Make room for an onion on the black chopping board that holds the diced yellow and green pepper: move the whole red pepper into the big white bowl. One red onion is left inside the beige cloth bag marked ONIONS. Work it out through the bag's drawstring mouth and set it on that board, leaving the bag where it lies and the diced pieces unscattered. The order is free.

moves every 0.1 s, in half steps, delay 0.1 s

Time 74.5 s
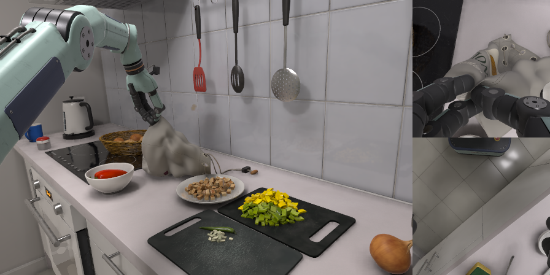C515 R539535246500600500506500600152t500408677i515590678m485590678e472452190 L453543501518591537580508441000t500499674i515483676m485494678e437485386

L535556491504486499500t500482489i500515495m500519491
L548544481506486498500t500479486i500517493m500521489
L553536477507488497500t500481488i500515494m500519490
L556536478508490499500t500484490i500512495m500517491
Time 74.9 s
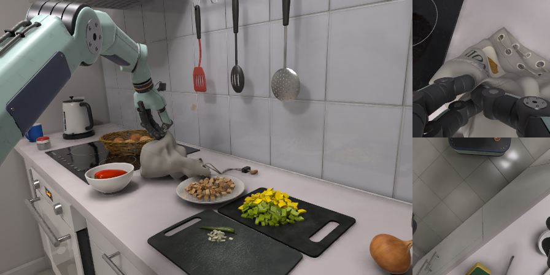C515 R539535246500600500506500600152t500408677i515590678m485590678e472452190 L459556500514590541586509451000t500499674i515483677m485493678e442482383

L553542481506492500500t500489494i500508497m500513494
L548546486506494498500t500492496i500506498m500511495
L541548490506496498500
L538548494507496497500
